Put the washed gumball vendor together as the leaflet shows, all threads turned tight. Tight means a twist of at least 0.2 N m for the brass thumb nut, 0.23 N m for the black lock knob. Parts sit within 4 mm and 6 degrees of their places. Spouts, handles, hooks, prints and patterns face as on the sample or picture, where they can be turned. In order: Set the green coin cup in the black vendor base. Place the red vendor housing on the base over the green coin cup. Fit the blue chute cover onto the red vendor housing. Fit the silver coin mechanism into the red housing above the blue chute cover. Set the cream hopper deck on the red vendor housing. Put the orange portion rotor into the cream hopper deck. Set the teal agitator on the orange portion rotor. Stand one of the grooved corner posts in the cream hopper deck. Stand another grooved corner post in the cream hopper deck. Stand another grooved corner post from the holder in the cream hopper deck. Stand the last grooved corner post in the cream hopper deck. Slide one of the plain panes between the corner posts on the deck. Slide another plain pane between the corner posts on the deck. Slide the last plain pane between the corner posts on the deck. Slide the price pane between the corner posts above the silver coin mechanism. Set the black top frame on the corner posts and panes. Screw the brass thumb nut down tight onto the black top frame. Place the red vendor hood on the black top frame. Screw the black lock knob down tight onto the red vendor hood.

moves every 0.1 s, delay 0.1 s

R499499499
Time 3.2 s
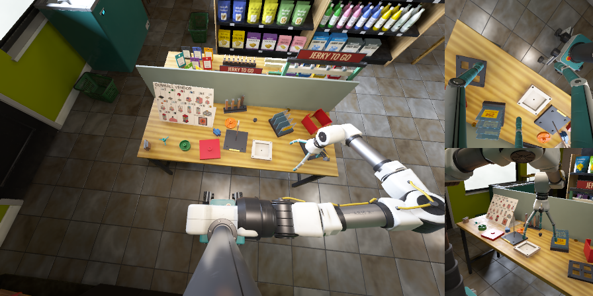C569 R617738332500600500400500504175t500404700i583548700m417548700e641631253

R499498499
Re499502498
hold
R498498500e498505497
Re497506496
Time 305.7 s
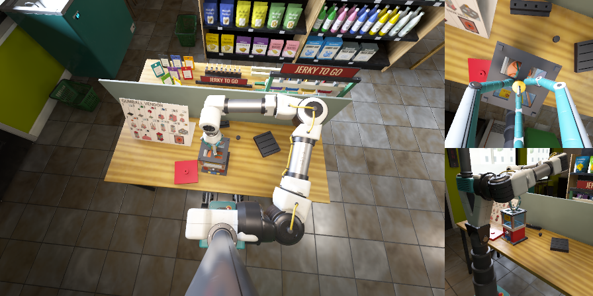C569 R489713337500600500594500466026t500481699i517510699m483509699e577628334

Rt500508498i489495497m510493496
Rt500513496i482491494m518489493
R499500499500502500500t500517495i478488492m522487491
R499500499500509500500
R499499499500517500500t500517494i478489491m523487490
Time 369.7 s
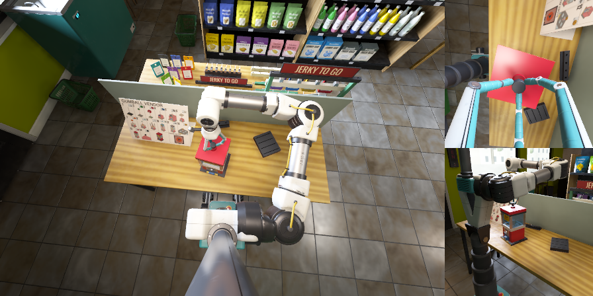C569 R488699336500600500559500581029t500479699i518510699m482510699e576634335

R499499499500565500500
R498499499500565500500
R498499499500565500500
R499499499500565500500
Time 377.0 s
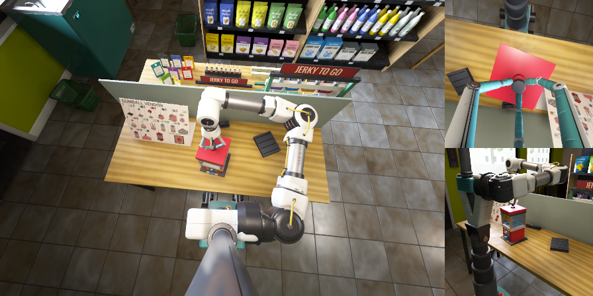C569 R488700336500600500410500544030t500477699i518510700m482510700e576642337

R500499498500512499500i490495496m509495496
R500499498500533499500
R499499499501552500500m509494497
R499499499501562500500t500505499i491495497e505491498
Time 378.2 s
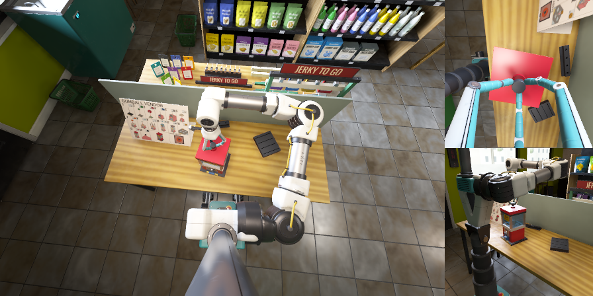C569 R488700336500600500567500574028t500479699i517510700m483511700e576635335

R498498499501565500500e502486496
R498499499500565500500
R498499499500565500500
R498499499500565500500
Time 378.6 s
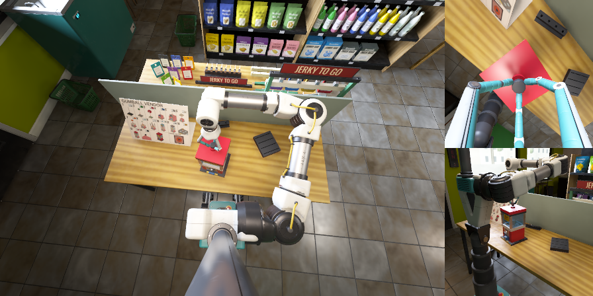C569 R488700336500600500600500503028t500479699i517510700m483511700e576630334

R498498499501565500500
R499498499501565500500e503484494
R498499499500565500500i490496497m508494497
R499498500500565500500
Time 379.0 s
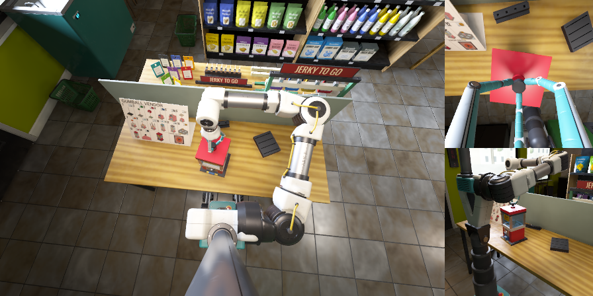C569 R488700336500600500571500430028t500479699i517510700m483511700e576626333

R498498500500565500500
R499498499500565500500
R499499499500565500500
R499499499500565500500e499483493
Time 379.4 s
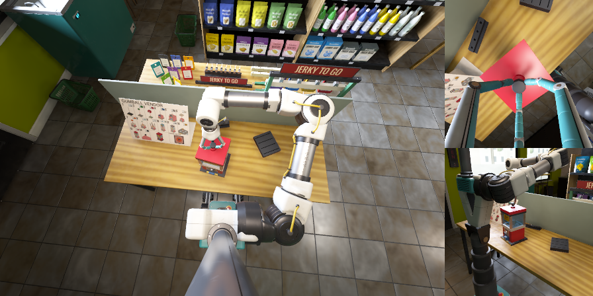C569 R488700336500600500498500400028t500479699i517511700m483511700e576620331

R498498499500564500500
R499498499500564500500
R499498499500565500500
R499499499500565500500
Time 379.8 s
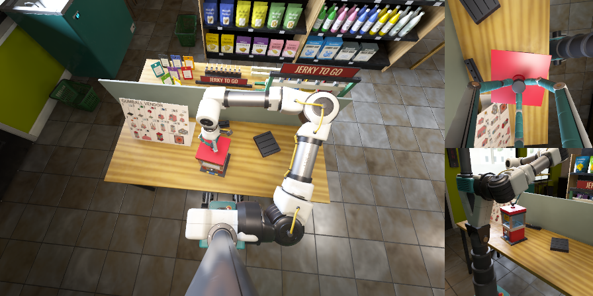C569 R488700336500600500427500432028t500479699i517511700m483511700e576614329

R499498499500553499500
R499498499500531499500
hold
R499498499500503500500m510495497
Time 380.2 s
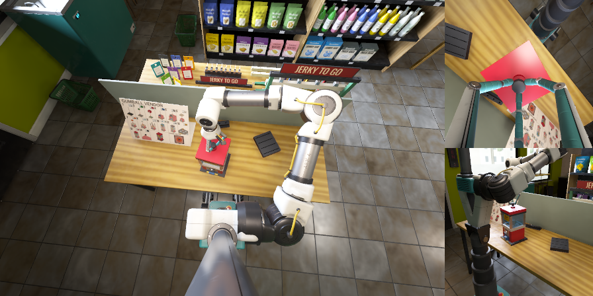C569 R488700336500600500402500481028t500479699i517511700m483511700e574609327

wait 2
Rt500503499i495498498m505497498
Rt500499500i499500500m500499500
R499499499i501500500m499500500
Rt500498500i501501500m498501500
Rt500498500i502501500m498501500
Rt500497500i502501500m498501500
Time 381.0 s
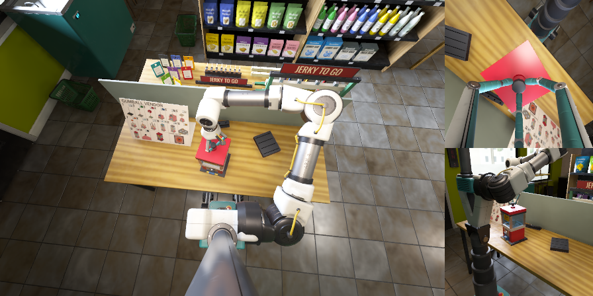C569 R489700336500600500401500484033t500477699i519512700m481512700e575609326

R499499499t500498500i503502500m497501500
hold
hold
Ri501500500
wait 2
R499500499500488500500e502502500
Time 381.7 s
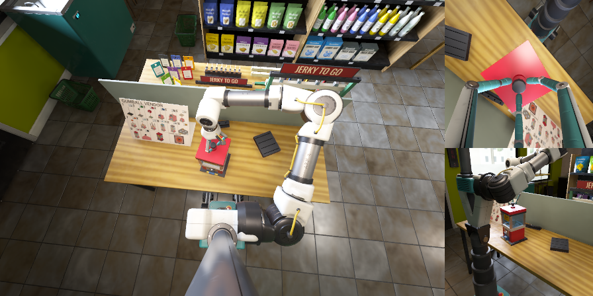C569 R489700336500600500401500484038t500475699i522513700m478513700e575609326

R499500499500466500500
R499500499500448500500
R499499499500438500500
R499499499500436500500
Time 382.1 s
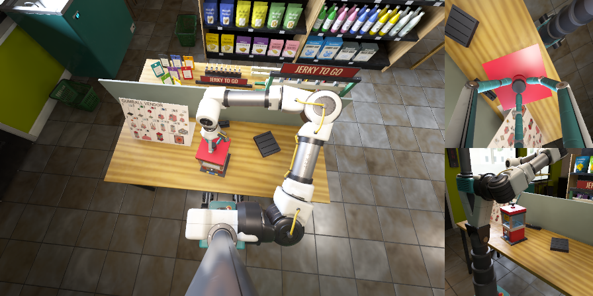C569 R489700336500600500408500460039t500475699i522513700m478513700e575611327

R499499499500435500500
R499499499500435500500e504516506
R499499499500435500500
R499499499501435500500
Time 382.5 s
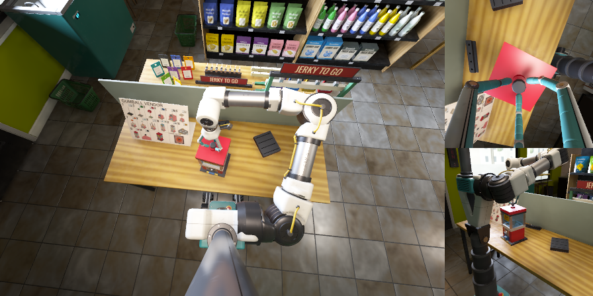C569 R489700336500600500474500403039t500475699i522513700m478513700e576618330

R498500499500435500500
R499500499500435500500
R498499499500436500500
R499499499500436500500e503512503
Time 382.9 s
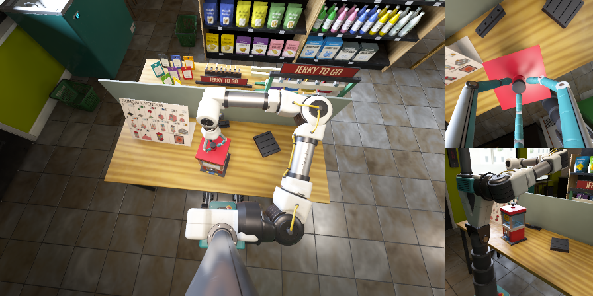C569 R488700336500600500552500415039t500475699i522513700m478513700e577624332

R499499498500435500500
R499499498500435500500
R499499499500435500500
R499499499501435500500
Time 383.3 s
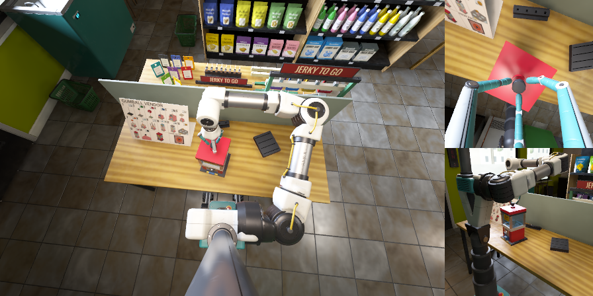C569 R488700336500600500598500479039t500475699i522513700m478513700e577629334

R498499499500435500500
R499499499500435500500e500510502
R499500499500435500500
R499499499500435500500
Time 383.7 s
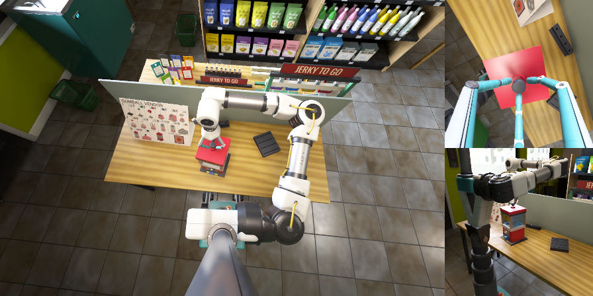C569 R488700336500600500583500556039t500475699i522513700m478513700e577633335

R499499498500435500500
R499500499500435500500
R499499499500435500500
R499499499500435500500e501509501
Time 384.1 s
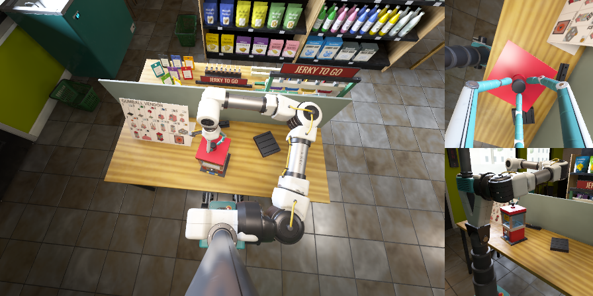C569 R488700336500600500516500599039t500475699i522513700m478513700e576638336

R498499499500435500500
R498499499500435499500
R499500499500435499500
R499499499500447500500
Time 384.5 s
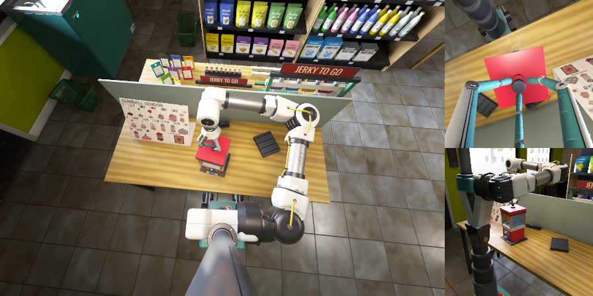C569 R488700336500600500440500580039t500475699i522513700m478513700e576640336

R499499498500469500500
hold
hold
hold
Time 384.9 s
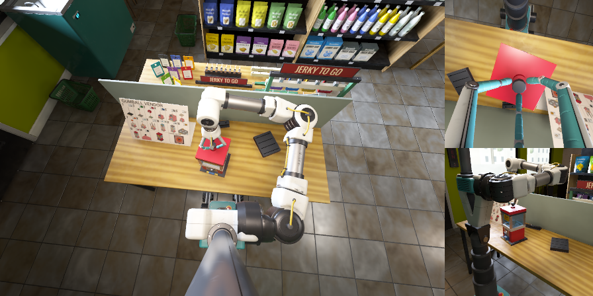C569 R488700336500600500410500544039t500475699i522513700m478513700e575643337

hold
Rt500504501i495497500m505497500
hold
Rt500505500i495497500m505497500
Rt500506500i495497500m501499500
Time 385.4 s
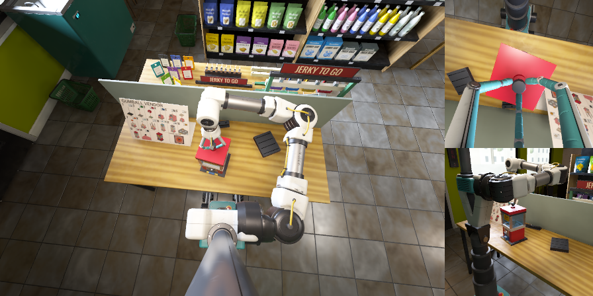C569 R488700336500600500410500543033t500477700i520512700m480512700e575643337

Rt500504498i496497498m504497498
Rt500508497i491494496m510494496
R499500500500511500500t500506498i493496497m508495497
R499499499500532500500m507496498
R499499499501550500500e504490498
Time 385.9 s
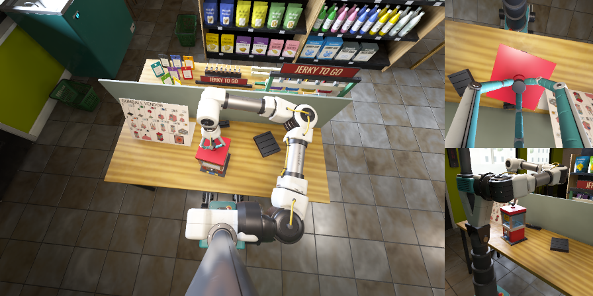C569 R488700336500600500411500546028t500480699i518510700m483510699e575643337

R499499499501559500500i492497498
R499499499500562500500
R499499499500563500500
R499499500500563500500
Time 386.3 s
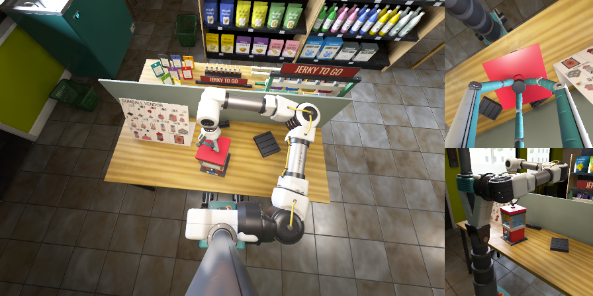C569 R489700336500600500459500591028t500480700i518510700m482511699e576639336

R498499499501562500500
R498499499500562500500e505489497
R499499499500562500500
R499499500500562500500
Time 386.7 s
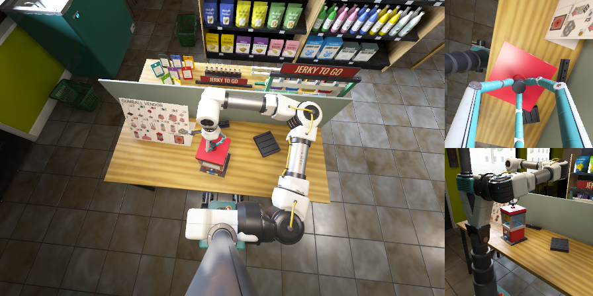C569 R488700336500600500544500590028t500480700i518510700m482511699e576636336

R499499499501562500500
R499499499501563500500
R499499499500563500500t500506498i492496497m508495497
R499499499500563500500i491496497
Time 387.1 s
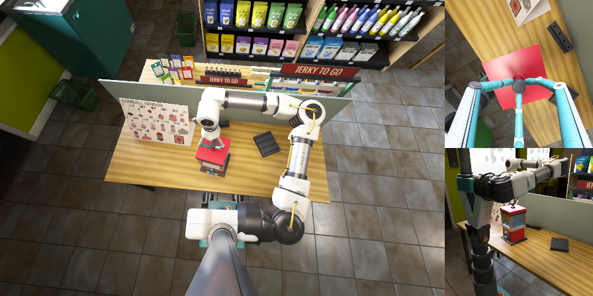C569 R488700336500600500594500533028t500480700i518510700m482511699e577632335

R499499500500562500500e503488496
R499498499500562500500
R499498499500562500500t500507498
R499499499500562500500m509495497
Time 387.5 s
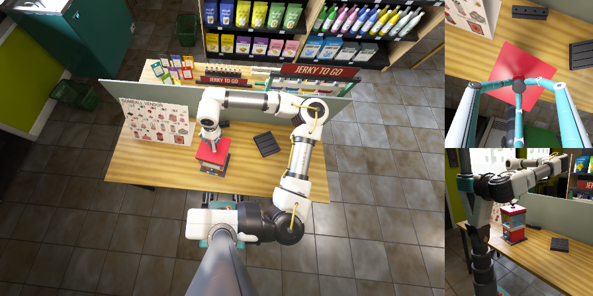C569 R488700336500600500594500466028t500480699i517511699m482510699e577628334

R499499499500562500500e501486495
R499498499500562499500i490495497
R499498499500563499500
R499498499500551500500
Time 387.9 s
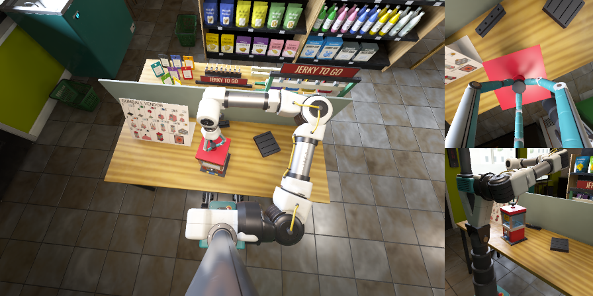C569 R488700336500600500535500406028t500480699i517511699m482511699e577623332

R499498499501530500500m510494497
R499498499501512500500
Rt500506499i491496498m508495498
hold
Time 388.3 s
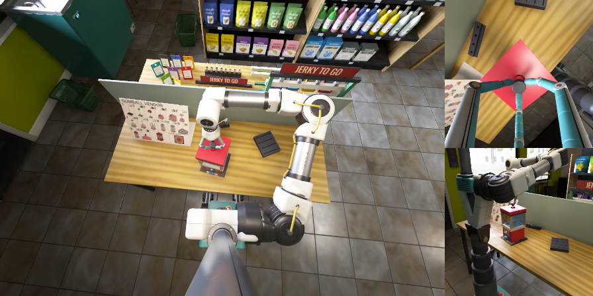C569 R488700336500600500500500400028t500480699i518511700m483511699e577620331

hold
R499499499500520500500
R499499499500540500500i490495496m508494497
R499499499500554500500e500485494
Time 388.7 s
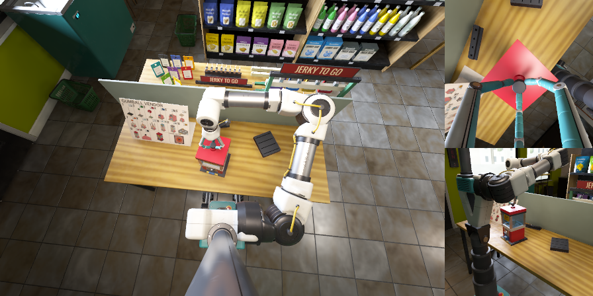C569 R489700336500600500486500401028t500481700i518511700m483511700e577620331

R499499499500558500500
R499498499500559500500t500504499i492498498m506494498
R499498498500559500500i491499498
R499499499500558500500t500505498i488499497m505491497
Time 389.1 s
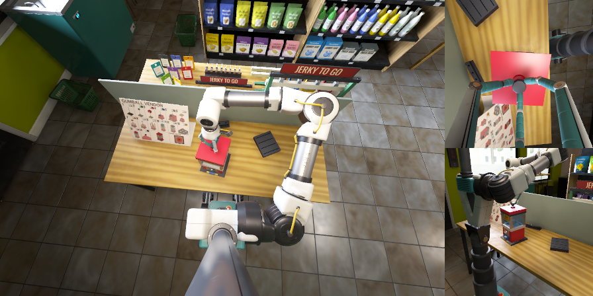C569 R489700336500600500431500428028t500480700i519509700m484513699e576614329

R498498499500555500500t500506498i487501497m505489497
R498499499500538500500i485501497m505487497
R499499499500520500500t500507498i486502497m503486497
Ri487503497
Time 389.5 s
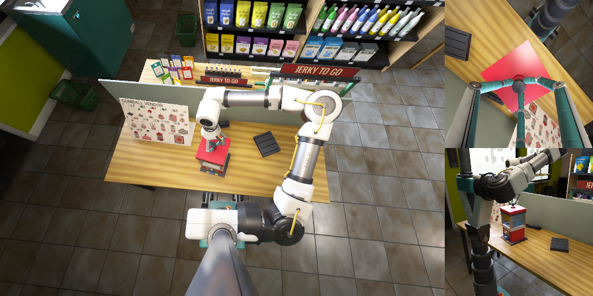C569 R489700336500600500401500484028t500480699i519507699m486515699e575609327

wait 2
Rt500505499i491501498m504492498
Rt500502500i497501500m501496500
Rt500499500i500501500m499500500
Rt500499500i501501500m498500500
R498499499t500498500i501502500m497500500
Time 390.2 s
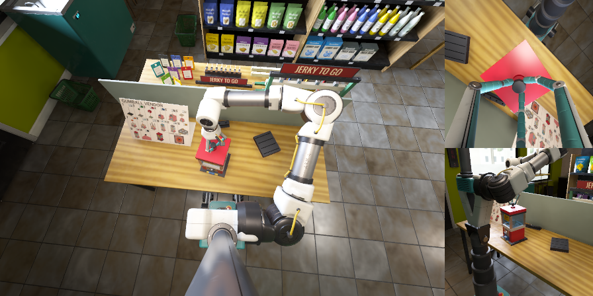C569 R489700336500600500401500489029t500479700i520506700m486516699e575609327

Rt500498500i502502500m497500500
Rt500496500i503502500m497501500
Rt500497500i502503500m497500500
R499499499i501503500m496498500
